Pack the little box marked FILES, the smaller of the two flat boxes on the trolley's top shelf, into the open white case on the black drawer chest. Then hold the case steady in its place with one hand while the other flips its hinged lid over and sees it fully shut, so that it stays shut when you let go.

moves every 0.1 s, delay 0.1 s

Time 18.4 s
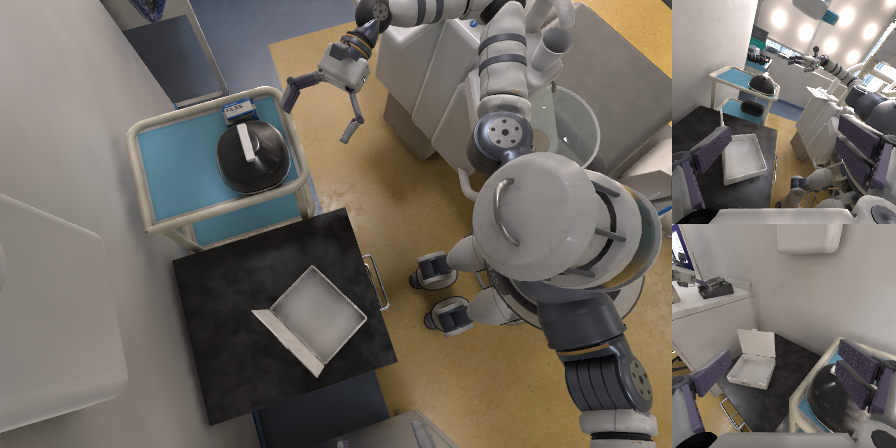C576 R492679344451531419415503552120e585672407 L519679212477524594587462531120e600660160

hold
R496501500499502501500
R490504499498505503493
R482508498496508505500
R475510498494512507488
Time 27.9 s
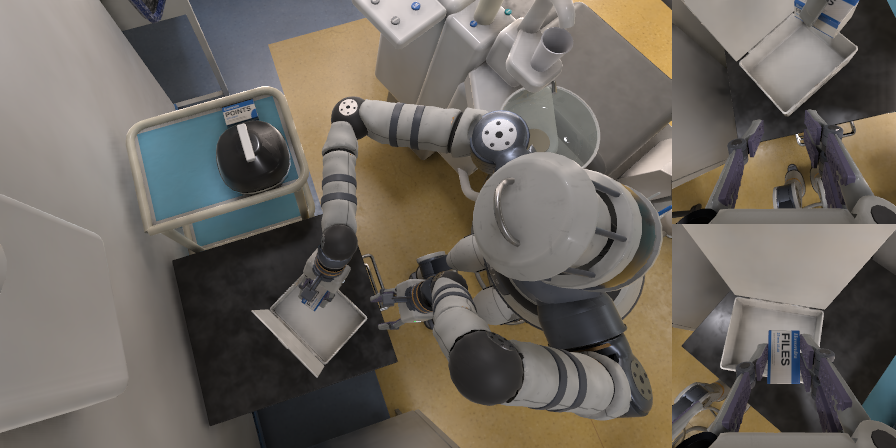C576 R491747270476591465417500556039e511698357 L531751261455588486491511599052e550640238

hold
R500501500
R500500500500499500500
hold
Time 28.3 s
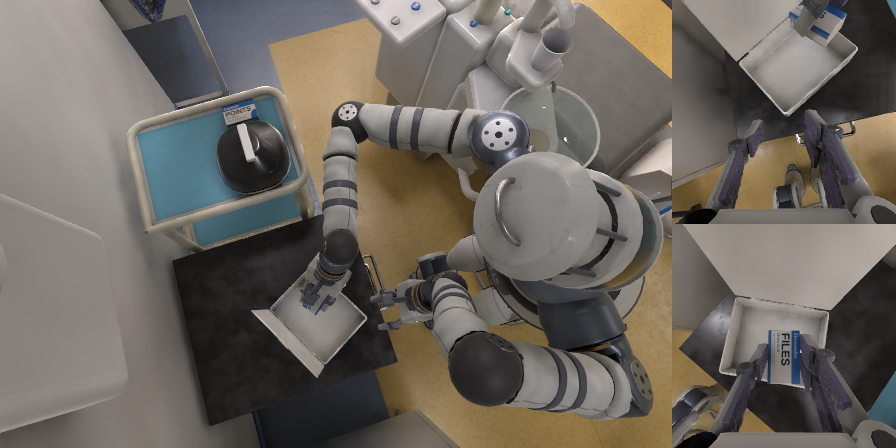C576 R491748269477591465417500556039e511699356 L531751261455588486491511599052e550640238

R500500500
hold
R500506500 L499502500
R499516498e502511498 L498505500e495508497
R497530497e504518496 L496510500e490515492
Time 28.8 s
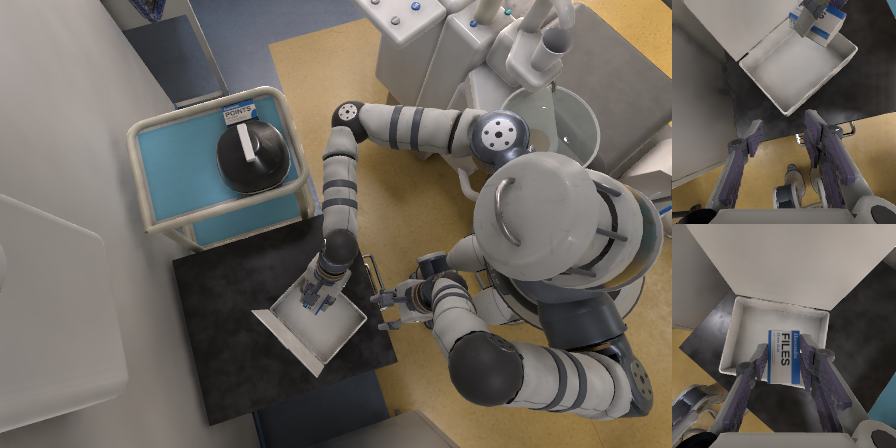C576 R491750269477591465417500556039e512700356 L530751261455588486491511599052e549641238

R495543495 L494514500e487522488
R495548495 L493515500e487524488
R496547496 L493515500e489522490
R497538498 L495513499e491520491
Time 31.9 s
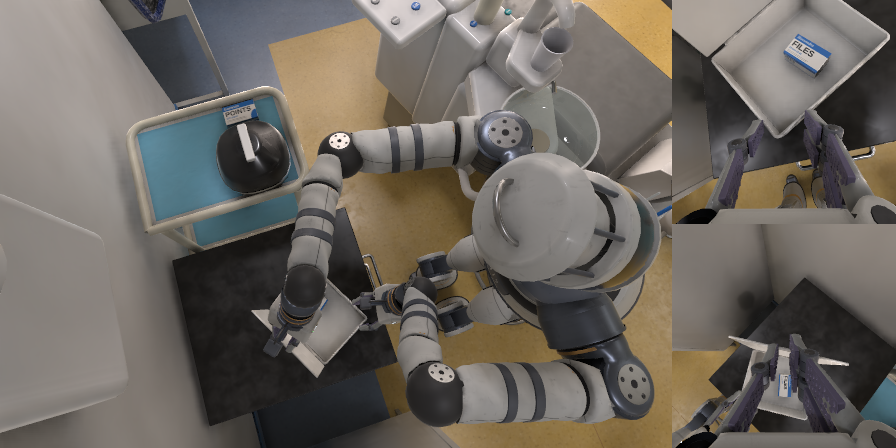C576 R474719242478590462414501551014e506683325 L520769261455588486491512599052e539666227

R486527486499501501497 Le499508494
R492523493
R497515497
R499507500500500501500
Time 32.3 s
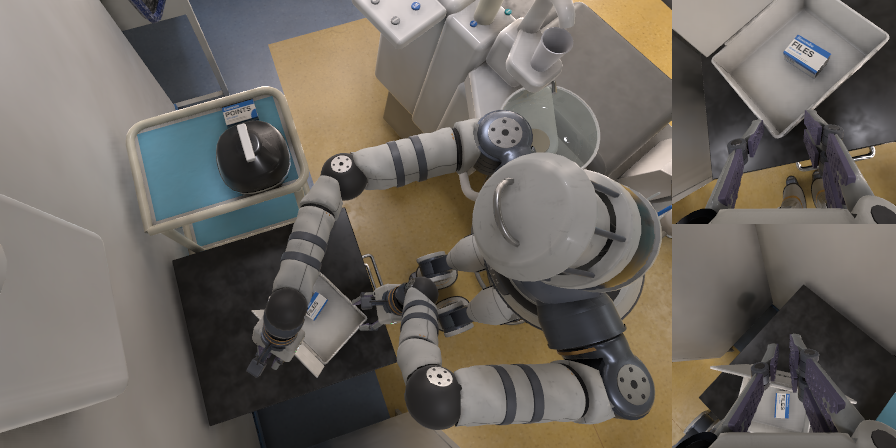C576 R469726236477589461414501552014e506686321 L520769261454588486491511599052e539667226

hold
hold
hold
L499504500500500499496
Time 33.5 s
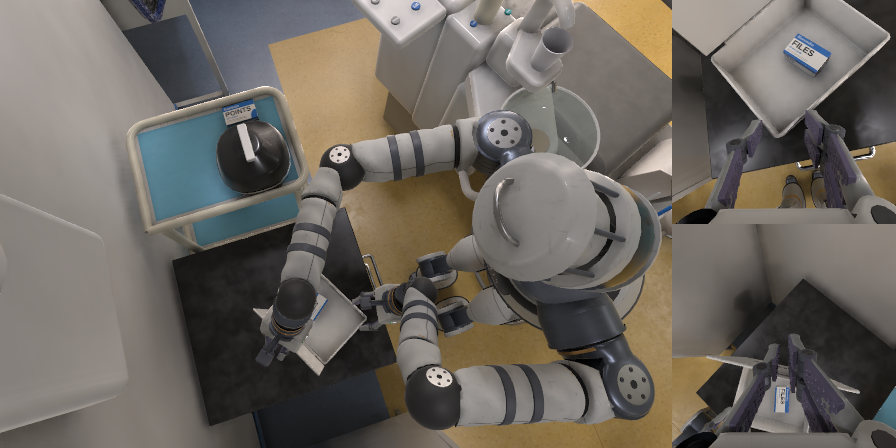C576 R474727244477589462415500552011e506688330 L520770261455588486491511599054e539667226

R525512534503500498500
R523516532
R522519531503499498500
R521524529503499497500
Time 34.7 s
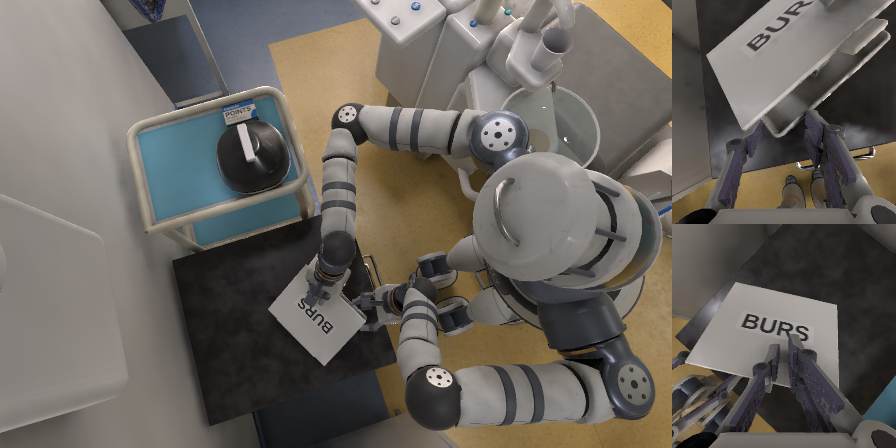C576 R492753271480593468414500552011e512700356 L521770261455588486491511599054e539668226

R502514504501500499500 L506504500
R501512503 L503505500
R501510502 L500506500
R501508502 L497506500
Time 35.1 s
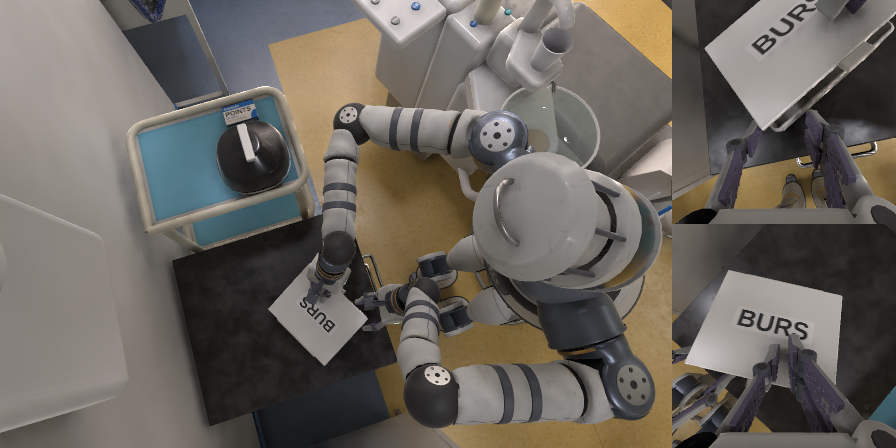C576 R493758272481593469414500552011e513702357 L522772261455588486491511599054e539669227

R501507501 L496505500
R501507501 L497503500
R501507501
R501508501 L498501500
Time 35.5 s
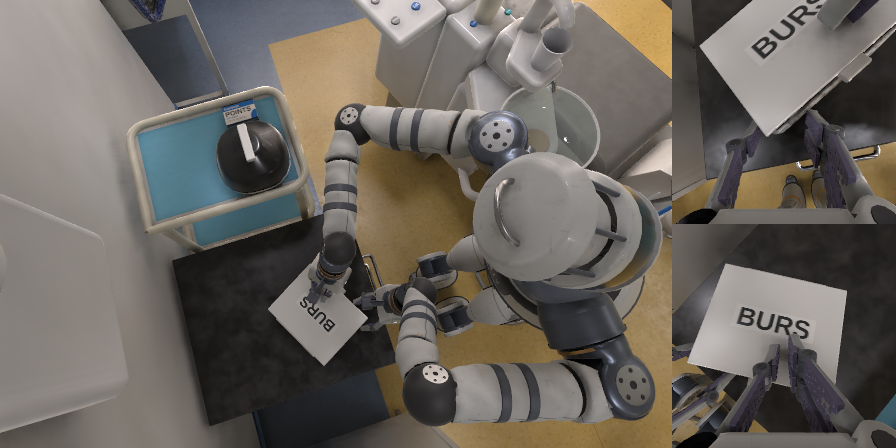C576 R493760273481593469414500552011e513703357 L521773261455588485491512599054e539670227

R501510500
R500511500
R500511500
R500508501
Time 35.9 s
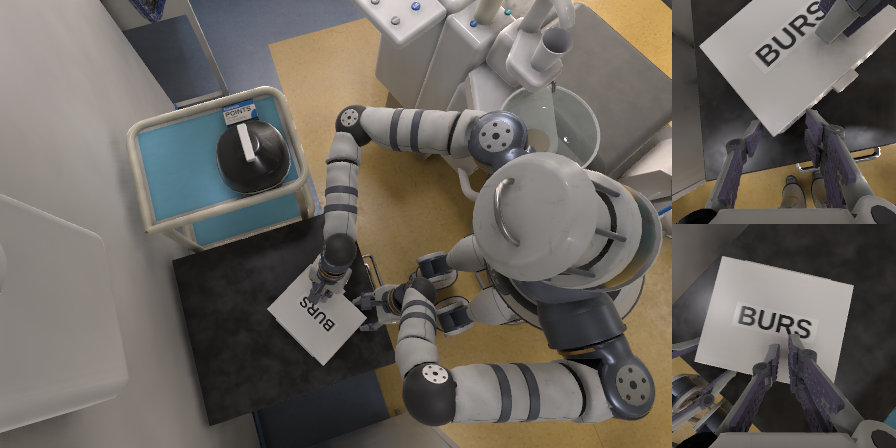C576 R493764273481593469414500552011e514705357 L521773261455588485491512599054e539671227

L499500499
R500502500
hold
hold
R501491500500500499503 L509495500500500500511
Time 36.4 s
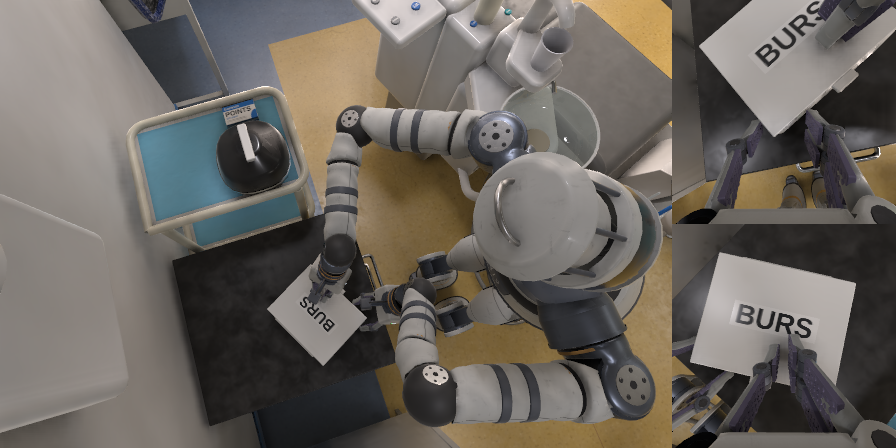C576 R493765273481593469414500552011e514705357 L521773261455588486491511599054e539671226

R501479501500500499524e498493502 L519487500500500500523
R502461502500500500500e496486504 L525471499
R505452505500500500540 L523457496500500500532
R506447507500500500532 L520448495
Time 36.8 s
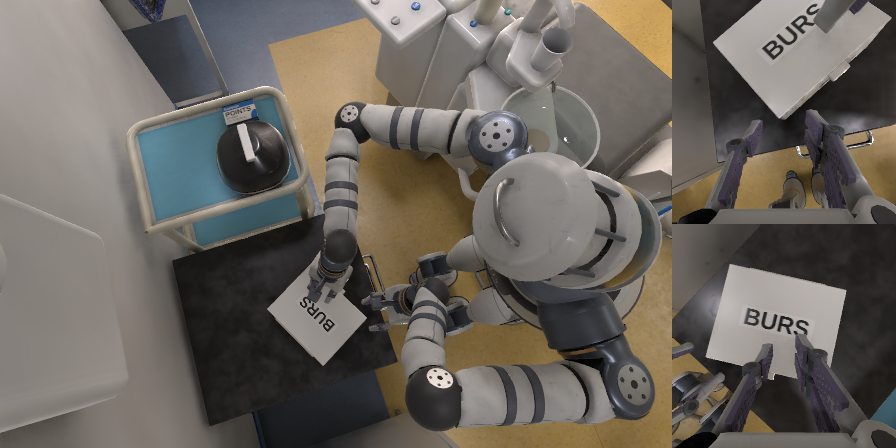C576 R494753274481593469414500552051e513700359 L528763260455588486491511599063e540663225

R507449508500500500519 L518449495499500499527
R506460506 L514460496
R505472504 L510472497e511473496
R503486502501500499500 L505486498e506487499
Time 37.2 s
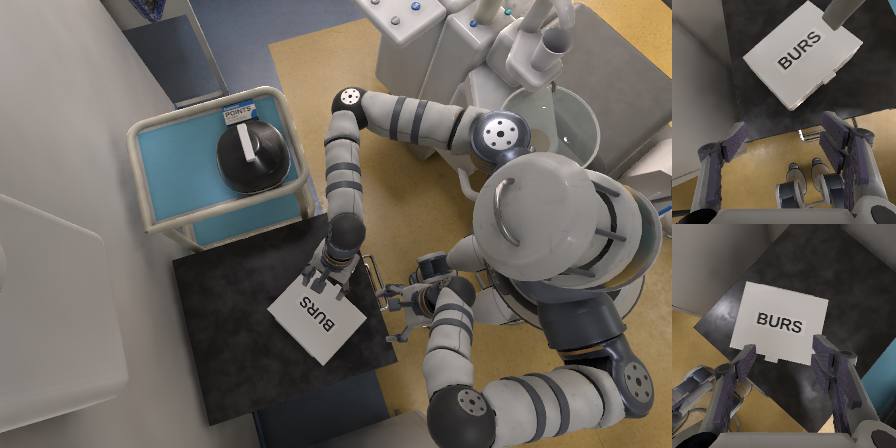C576 R497737276481593469414500552070e511692361 L534747259455588486491511599090e545650220

Re499499499 Le503494501
hold
hold
R499499500
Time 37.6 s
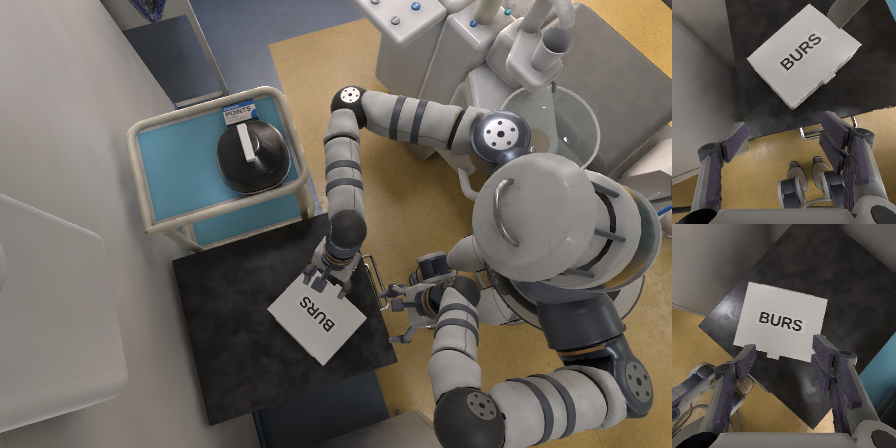C576 R497735276481593469414500552070e511692361 L535746259455588485491512599090e546648221

hold
hold
hold
hold
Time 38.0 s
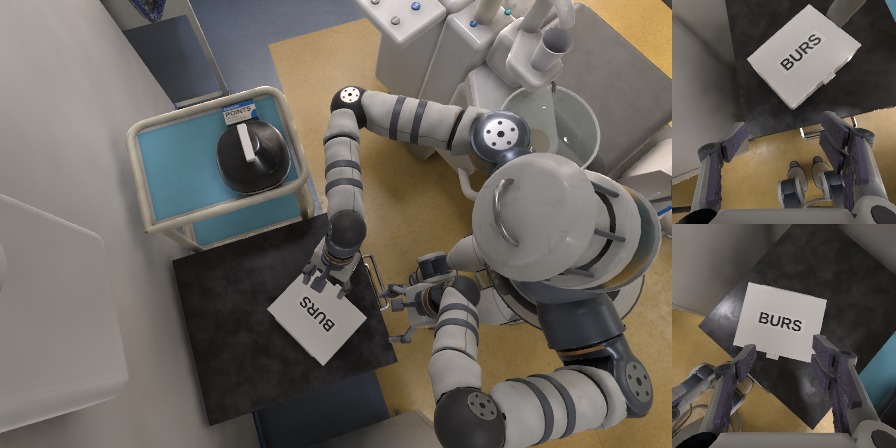C576 R497735276481593469414500552070e511692361 L535746258456588485491512599090e546648221

hold
hold
hold
hold
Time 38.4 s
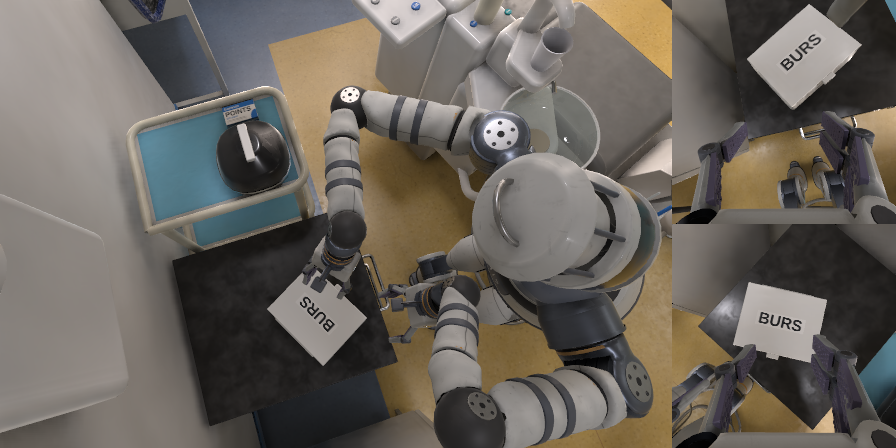C576 R497735276481593469414500552070e511692361 L535746258456588485491512599090e546648221

done
